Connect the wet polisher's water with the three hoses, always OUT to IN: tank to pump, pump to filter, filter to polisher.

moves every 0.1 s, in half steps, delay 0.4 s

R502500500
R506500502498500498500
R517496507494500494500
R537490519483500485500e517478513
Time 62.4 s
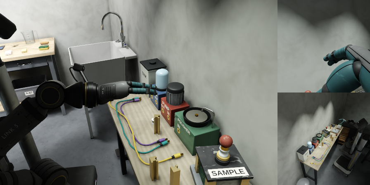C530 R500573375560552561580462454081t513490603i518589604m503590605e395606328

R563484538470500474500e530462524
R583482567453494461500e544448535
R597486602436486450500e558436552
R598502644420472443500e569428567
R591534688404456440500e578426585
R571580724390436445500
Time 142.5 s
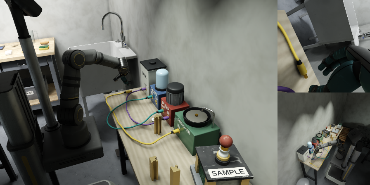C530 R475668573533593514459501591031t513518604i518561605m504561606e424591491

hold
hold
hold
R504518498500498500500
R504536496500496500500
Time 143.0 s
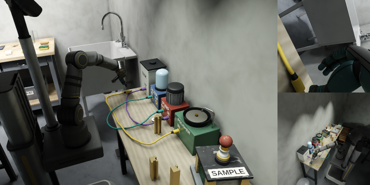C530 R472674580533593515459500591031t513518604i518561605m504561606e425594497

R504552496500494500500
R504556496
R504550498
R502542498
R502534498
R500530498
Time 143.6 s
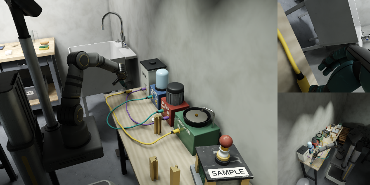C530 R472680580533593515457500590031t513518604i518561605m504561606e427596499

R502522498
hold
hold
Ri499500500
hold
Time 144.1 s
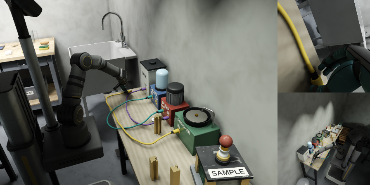C530 R472688580533593516457500590031t513518604i518561605m504561606e429598501

hold
Rt500504500i500495500m500494499
hold
Rm500494500
Rt500503500i500495500m500495500
Rt500503500i500495500m500495500
Ri500494500m500495500
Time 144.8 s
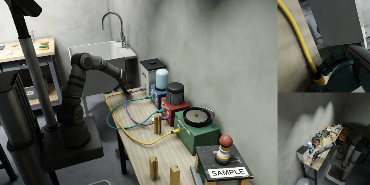C530 R472688580533593516457500590025t513521604i517559605m504557605e429599501

Rt500503500i500494500m500495500
Rt500499501i501493500m499500500
Rt500499500i501493499m500501499
Rt500499500i500492499
hold
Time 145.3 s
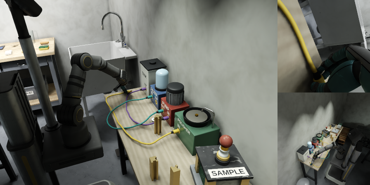C530 R472688580533593516457500590016t513523604i517554606m504551606e429599501

Rt501509498i500495498m500497499
Rt501517496i500493497m500495499
Rt502522493i499490495m500494498
Rt502519494i499489495
Ri499488495m500494498
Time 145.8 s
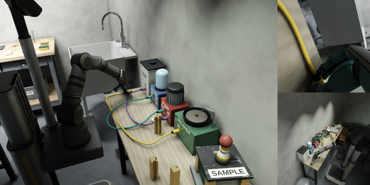C530 R472688580533593516457500590015t513522605i518547606m504551605e429599501

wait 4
R502488498
R502466498500498500500
R502442498t501515495i499489496m501495498
R502422496t501512497i499491497m501496498
R511420479502500498500
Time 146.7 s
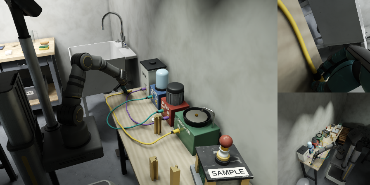C530 R472688580533593516457500590011t513525604i518548605m503550605e429599501

R525428456502500496500i500491497
R543446429502498496500
R556464408502498494500
R563480397504498496500
R565490391502498496500t500515495i499490496
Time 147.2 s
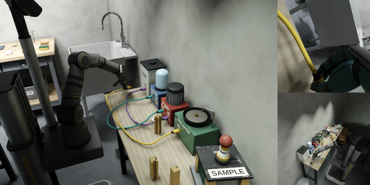C530 R473677579533593516456500590012t513524605i517548605m504550605e426594496

R567494391502498498500t500516494i499489495m500495498
R565498391500496498500t499518494i499487495
R565500391500496500500
R567502389498496502500
R567502391496498504500
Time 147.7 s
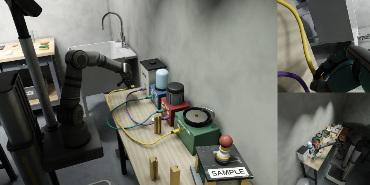C530 R484671561536591518455500589012t514525605i518549606m504549604e428589486

R567506391496498506500
R565514401496498506500
R562526414496498506500
R558536434
R551544452498498502500t497517494
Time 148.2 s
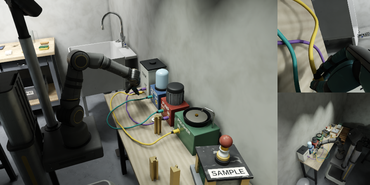C530 R496671540535592519453500588011t515525604i517549606m504549604e432589482

R538540469e538526525
R523526482
hold
hold
hold
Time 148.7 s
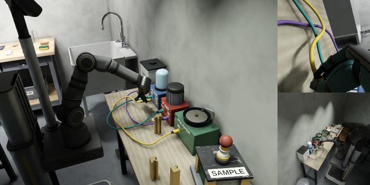C530 R507677526532593518452500588011t515525604i517549606m504549604e441594485

Rt496516495m500495498
R502500500500498500500
R502498500500492502500
R504498500498484502500
R506496500498478504500
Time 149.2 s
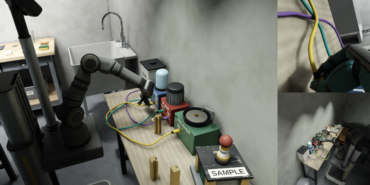C530 R509679525532593517452500588011t514525604i517549606m504549604e443595487

R508496501498476504500
R510498501498482504500
R512498503
R514498505
R516500505
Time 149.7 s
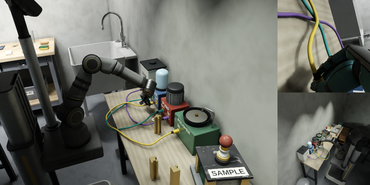C530 R510679525529594520443500582011t513525605i517549606m503549604e445597488

R518500505
R516500503
R512498503
hold
Rt495517494
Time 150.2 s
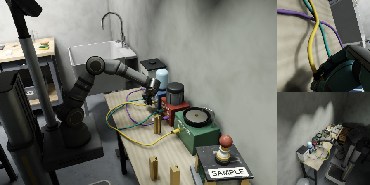C530 R512679526527594520441500581011t513525605i517549606m503549604e448599489

hold
hold
R514500501t497526489i499480491m500491496
R520500501502500498500t499535482i498474486m501488494
R526500500t499535481i498473485
R528500498t499536481i498472485m501487494
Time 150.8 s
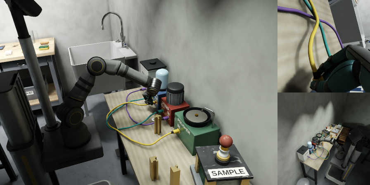C530 R513679526527594520441500580011t514525604i517549606m503549604e449600489

R530500498m500486493
R532500500
R532502500t503535480m498486493
hold
hold
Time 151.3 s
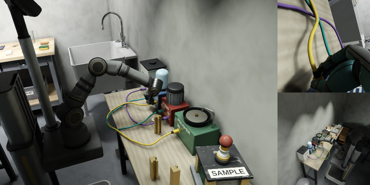C530 R515679526527594521440499580010t515528604i519550606m507551605e451601490

hold
hold
R510500497t500527486i497472486m501487494
R502500498t499523489i497474488m501488495
R494500498t499520491i497476490m502489496
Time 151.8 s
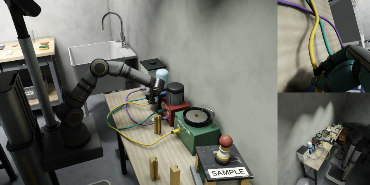C530 R517679526526594521439499580009t517531603i519553607m502552605e452603490

R488500499t498519492i497478491m502490496
R488500499t499518493i497480492m501491497
Rt499518493i495482493m500492497
Rt499520493i494483493m500492497
hold
Rt500520493
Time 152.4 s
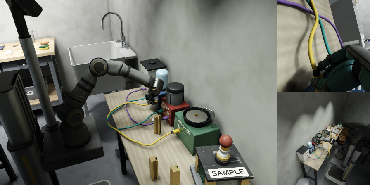C530 R516679527528594521441500581010t516527604i523550606m503550605e451601490

Rt500520493
Rt499517494i496487495m501496498
Rt498505498i497498498m500505500
Rt498491500i498513499m500515500
Rt498486500i500518499m500514500
Rt499484500i500518499m501514500
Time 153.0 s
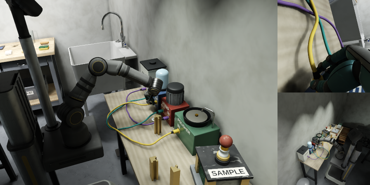C530 R516679527528594521441500581011t515525605i519549606m503549605e450601490

Rt500491500i500510500
Ri500503500
hold
Ri500499500
hold
